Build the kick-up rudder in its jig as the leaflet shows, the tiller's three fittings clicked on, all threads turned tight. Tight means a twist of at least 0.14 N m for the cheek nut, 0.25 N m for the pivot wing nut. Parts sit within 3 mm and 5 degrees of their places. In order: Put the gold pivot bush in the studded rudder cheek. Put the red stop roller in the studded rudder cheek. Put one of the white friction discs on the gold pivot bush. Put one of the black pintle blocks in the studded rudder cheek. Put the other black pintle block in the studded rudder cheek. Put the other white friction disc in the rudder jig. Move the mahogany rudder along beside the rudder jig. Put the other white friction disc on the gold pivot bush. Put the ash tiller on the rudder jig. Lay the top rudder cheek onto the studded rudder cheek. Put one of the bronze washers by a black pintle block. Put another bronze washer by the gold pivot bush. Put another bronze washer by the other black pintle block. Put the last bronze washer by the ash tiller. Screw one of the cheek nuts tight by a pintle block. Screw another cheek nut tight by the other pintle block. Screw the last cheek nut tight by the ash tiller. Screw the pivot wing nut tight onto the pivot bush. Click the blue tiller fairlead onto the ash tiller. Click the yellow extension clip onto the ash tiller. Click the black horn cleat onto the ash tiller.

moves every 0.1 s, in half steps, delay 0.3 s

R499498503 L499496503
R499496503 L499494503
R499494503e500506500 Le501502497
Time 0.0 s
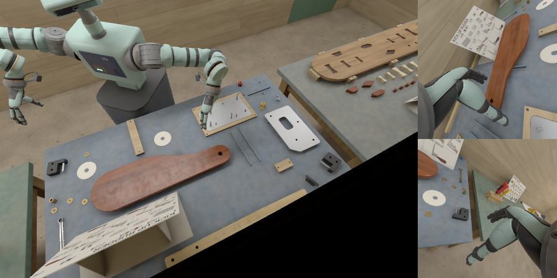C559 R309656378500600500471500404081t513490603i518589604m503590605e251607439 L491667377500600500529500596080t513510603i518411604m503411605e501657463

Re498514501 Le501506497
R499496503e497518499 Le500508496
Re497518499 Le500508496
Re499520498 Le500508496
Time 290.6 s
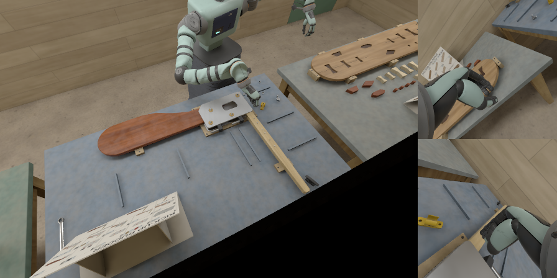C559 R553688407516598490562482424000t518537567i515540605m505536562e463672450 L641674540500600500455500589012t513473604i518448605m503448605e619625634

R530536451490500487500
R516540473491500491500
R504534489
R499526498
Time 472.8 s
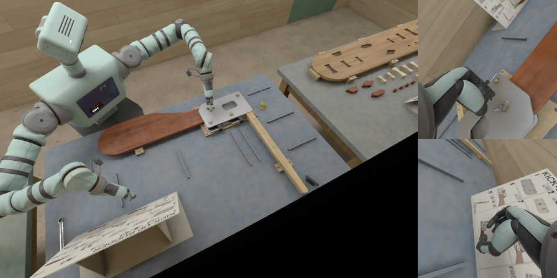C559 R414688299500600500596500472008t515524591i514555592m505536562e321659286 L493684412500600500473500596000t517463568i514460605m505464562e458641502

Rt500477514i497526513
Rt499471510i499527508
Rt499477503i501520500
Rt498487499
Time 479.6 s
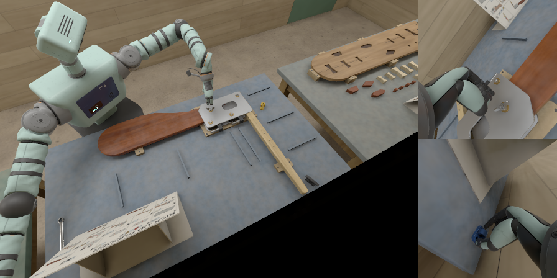C559 R373707208513590459596500530016t513519604i513560605m505536562e332666287 L492683412500600500473500596000t517463568i514460605m505464562e458641502

R498494505
R499494507
hold
hold
Rt500502500i499497500
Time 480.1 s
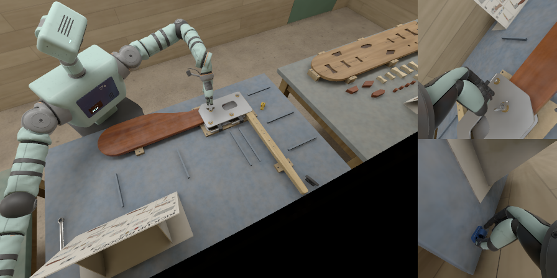C559 R373707208512590459596500530016t513519604i513560605m505536562e331667287 L492683412500600500473500596000t517463568i514460605m505464562e458641502

Rt500505500i499495500
Ri500495500
Rt500504500i500494500
Rt500504500i501494500
Rt500504500i500494500
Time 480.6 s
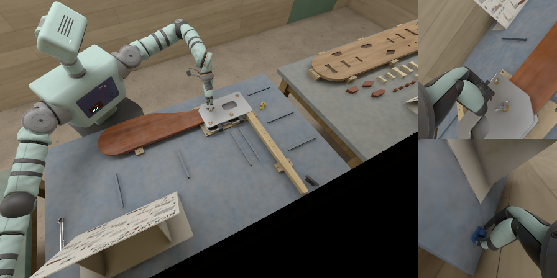C559 R373707208512590459595500530011t513523604i513556606m505536562e331667287 L492683412500600500473500596000t517463568i514460605m505464562e458641502

Rt500504500i501494500
Rt500504500i501494500
Rt500504500i501494500
Rt500499500i501493499
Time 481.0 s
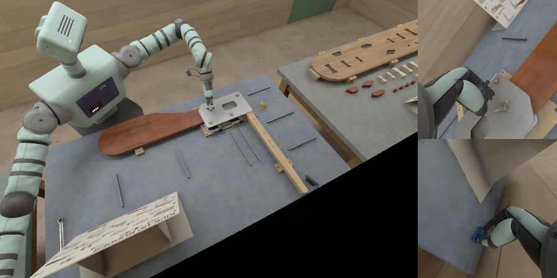C559 R373707208512590459595500530004t513527605i513550606m505536562e331667287 L492683412500600500473500596000t517463568i514460605m505464562e458641502

Rt500504499i500494498
Rt500510497i501490496m501500498
Rt502517494i502489494m501500497
R497488503i502489495
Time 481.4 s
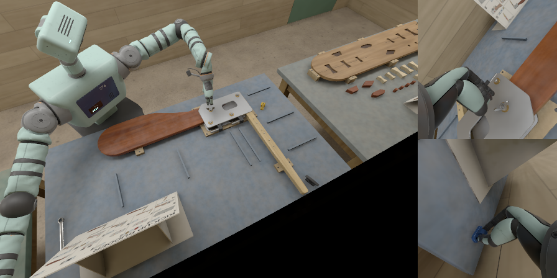C559 R373707208512590459595500530001t513527605i514545606m505536562e331667287 L492683412500600500473500596000t517463568i514460605m505464562e458641502

R497480503i502488495m500500497
R500476504m500500497
R498472505i502487495
R483464512500504500500
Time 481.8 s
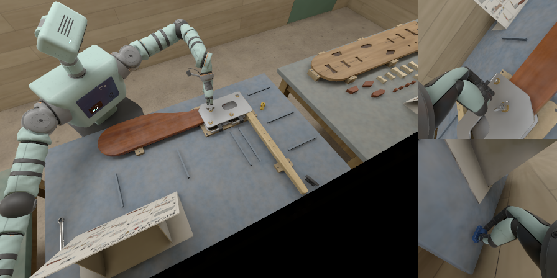C559 R373705208512590459595500530000t513531604i514545605m506536559e331666287 L492683412500600500473500596000t517463568i514460605m505464562e458641502

R470456525500508500500t502513496m500500497
R452458544500510500500
R436466562502512499500
R436478576501512497500
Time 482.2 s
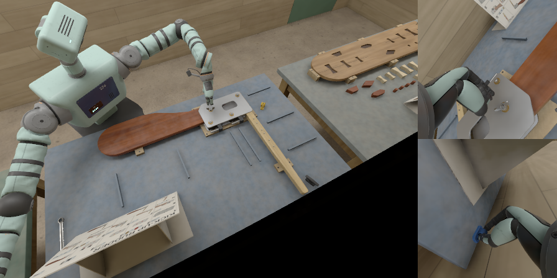C559 R370698211511590459596501527000t513530604i514545605m506536556e323670288 L493684412500600500473500596000t517463568i514460605m505464562e458641502

R439484583501512497500m500501499
R444488585502512499500
R449490587503514501500
R453490590504514500500e426518556
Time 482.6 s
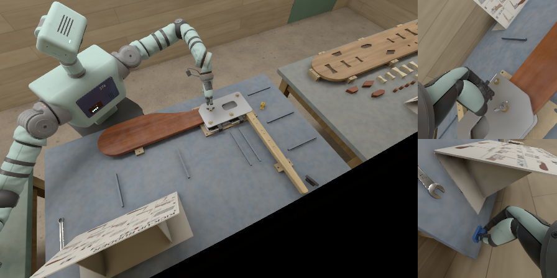C559 R357693226507590457599500517000t513530604i514545605m506536554e297678297 L492683412500600500473500596000t517463568i514460605m505464562e458641502

R455490593504512498500
R457490594502512499500
R462490594502514499500
R466492595503514501500
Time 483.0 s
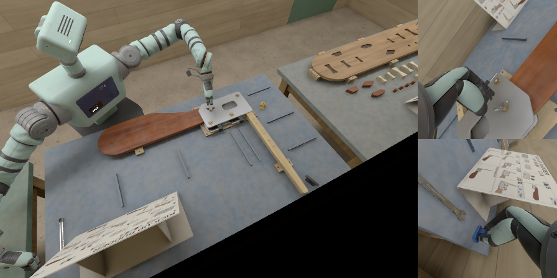C559 R346691245503590457600500506000t513530604i514545605m506537554e280682310 L492684412500600500473500596000t517463568i514460605m505464562e458641502

R471490597503514501500e455504560
R481490599502514499500e463506559
R493490596502512499500e468498550
R504490582503510501500e475490531
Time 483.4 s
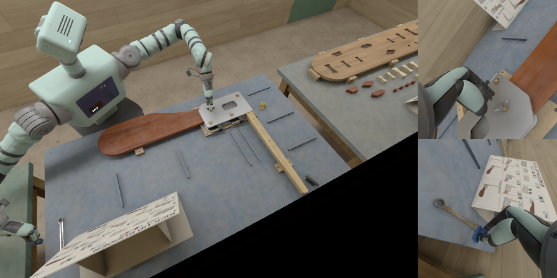C559 R338689269497590457600500494000t513530604i514545605m506537554e267684324 L492683412500600500473500596000t517463568i514460605m505464562e458641502

R511492563503508501500
R507496534502504499500
R501498511
R499498503
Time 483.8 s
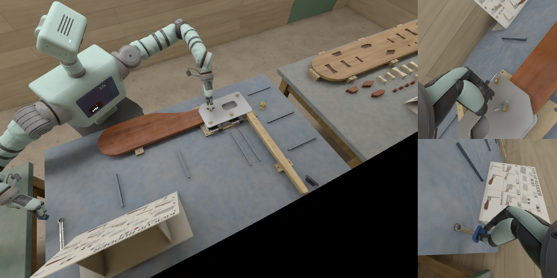C559 R339687285494590457599501487000t513530604i514545605m506537554e262682332 L492684412500600500473500596000t517463568i514460605m505464562e458641502

R498496501502500499500
hold
hold
hold
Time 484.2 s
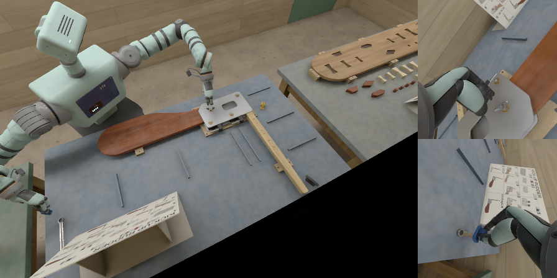C559 R339687286494591458599500487000t513530604i514544605m506537554e261682333 L492683412500600500473500596000t517463568i514460605m505464562e458641502

hold
hold
R499500498t502511496i502490496m500501499
hold
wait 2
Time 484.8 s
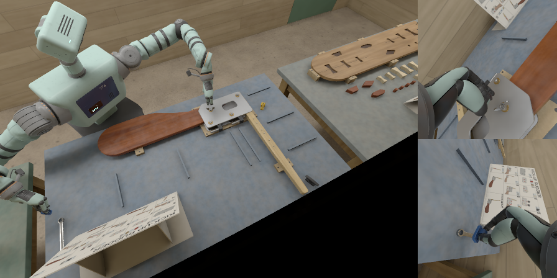C559 R339687285494591458599500487000t513530604i514545605m506537553e261682332 L492683412500600500473500596000t517463568i514460605m505464562e458641502

B501501500
B502506500
B505513500
B508519500
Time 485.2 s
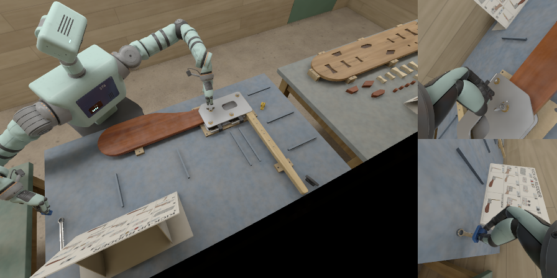C559 R339688285494591458599500487000t513530604i514545605m506538553e262682332 L493683412500600500473500596000t517463568i514460605m505464562e458641502

B510525499
B512532499
B515538500
B517543500
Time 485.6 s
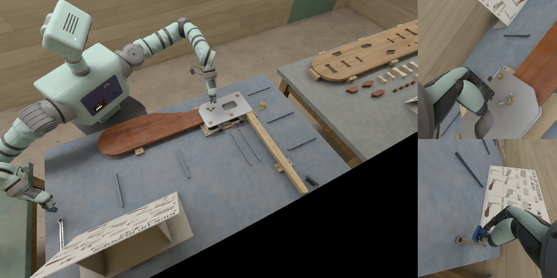C559 R348688291494591458599500487000t513530604i514545605m506538553e269682337 L501683417500600500473500596000t517463568i514460605m505464562e466641506

B518548499
B520552499
B522555499
B524559499
